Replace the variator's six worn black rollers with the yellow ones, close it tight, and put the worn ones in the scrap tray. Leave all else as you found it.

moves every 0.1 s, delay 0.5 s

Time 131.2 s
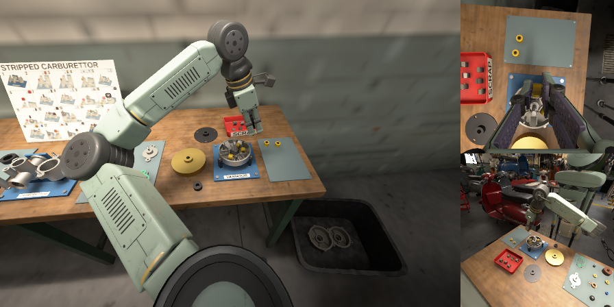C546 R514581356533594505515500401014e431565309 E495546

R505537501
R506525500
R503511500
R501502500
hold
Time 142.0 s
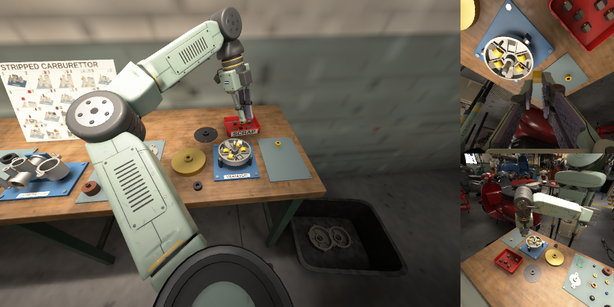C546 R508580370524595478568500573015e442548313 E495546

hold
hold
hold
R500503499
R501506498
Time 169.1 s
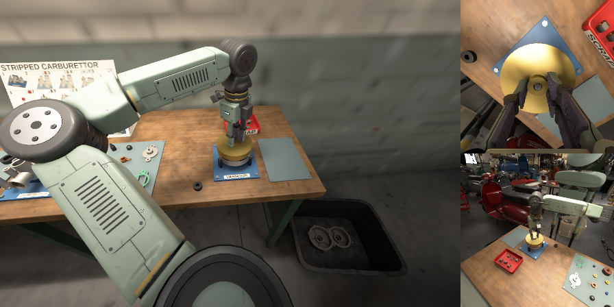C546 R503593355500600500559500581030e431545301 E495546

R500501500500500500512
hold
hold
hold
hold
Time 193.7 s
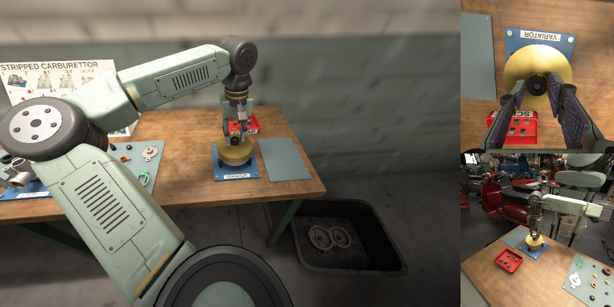C546 R503591355500600500404500472037e432543301 E495546

R500500500500442500500e500500500
R500500500500442500500e499501500
R500500500500441500500e500496498
R500500500500442500500e500500500
R500499500500441501500e500500500
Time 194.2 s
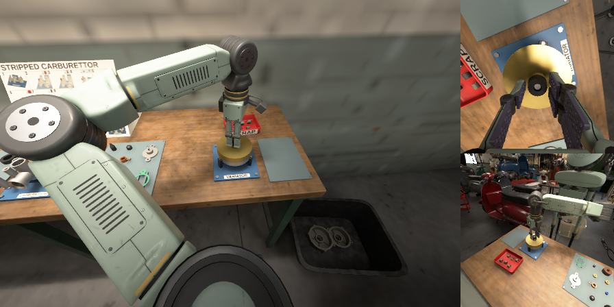C546 R503591355500600500484500401037e432542301 E495546

R500500500500442500500e500500500
R500500500500440500500e499502500
R500500500500441500500e500499499
R500500500500440501500e500502501
R500500500500442501500e500500500
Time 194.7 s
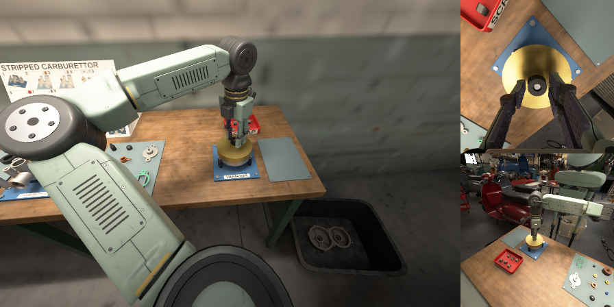C546 R503592355500600500581500441037e432542301 E495546

R500500500500441500500e499501500
R500500500500441500500e499502501
R500500500500441500500e500500500
R500500500500441500500
R500500500500440500500e502490495
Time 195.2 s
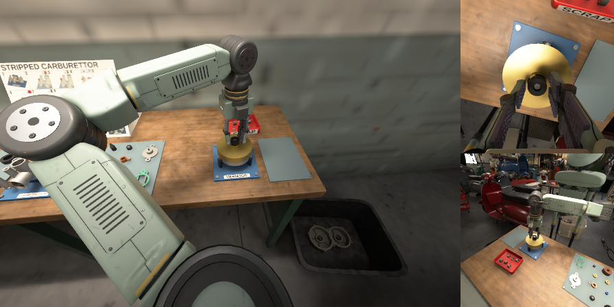C546 R503591355500600500588501547037e432542301 E495546

R500500500500453500484e500499500
R500500500500477500500
R500500500
hold
hold
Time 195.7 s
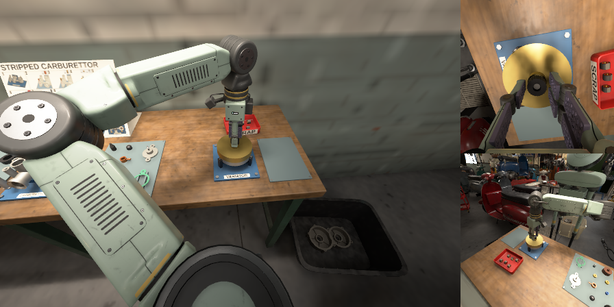C546 R503591355500600500497500600037e432541300 E495546

hold
hold
R500500500500500500490
R500501500500514500500
R500501500500537500500
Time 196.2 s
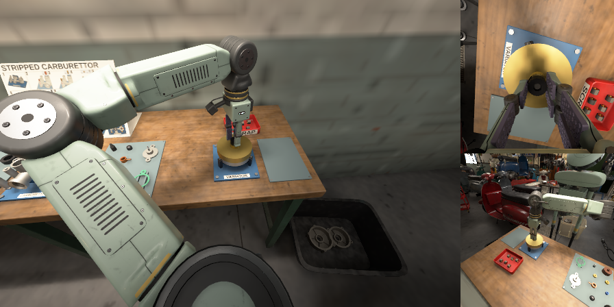C546 R503592355500600500466500594029e432540300 E495546

R500501500500553500500e496524510
R500501500500558500500
R500501500500560500500
R500501500500559500500e499509504
R500501500500559500500e499506502
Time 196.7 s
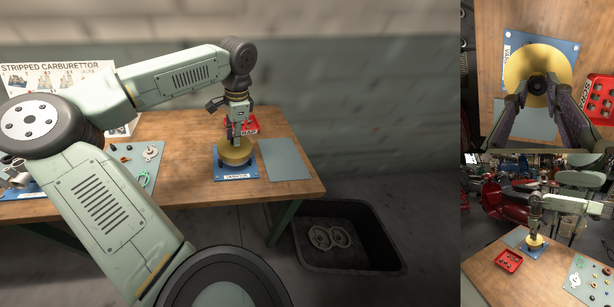C546 R503592355500600500482500598028e432541300 E495546

R500501500500558500500e500499499
R500501500500560500500e500501500
R500501500500559500500e500498499
R500501500499559500500
R500501500499559500500e500499500
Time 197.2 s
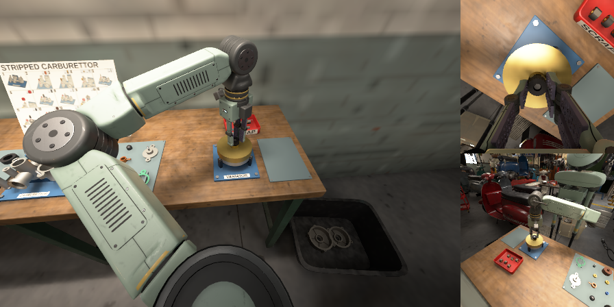C546 R503592355500600500579500562028e431551304 E495546

R500501500500559500500e500500500
R500501500500560500500e500498499
R500501500500558500500e500502501
R500501500500558500500e500498499
R500501500499560500500e500502501
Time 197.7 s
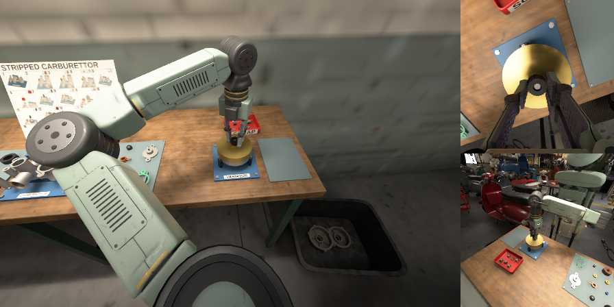C546 R503592355500600500590500456028e431552305 E495546

R500501500499560500500e501499500
R500501500500559500500e501501501
R500501500500558500500e501498500
R500501500500559500500e501502502
R500501500500559500500e501498500
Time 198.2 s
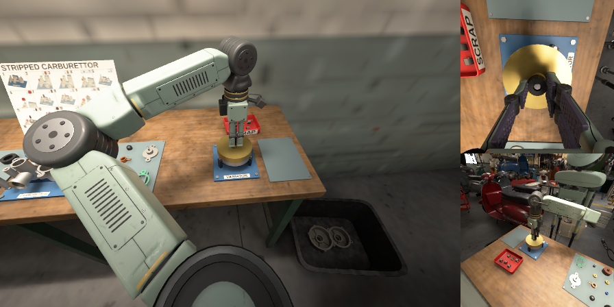C546 R503592355500600500500500400028e431551304 E495546

R500501500500560500500e500502501
R500501500500559500500e500500500
R500501500500558500500e500502501
R500501500500560500500
R500501500500545500500
